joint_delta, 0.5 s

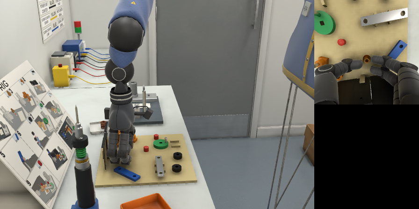R joints 104 -1 -124 92 -55 13 103, 718 165 19, -1 1 -100, 18 98 0, 19, tips 0 -22 158, 15 20 160, -15 20 160. Torso joints 687. Camera 622 989 520, 0 -93 -38, -100 0 -1

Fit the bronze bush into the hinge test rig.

R501500500501500499501487t500507500i500492500m500492500
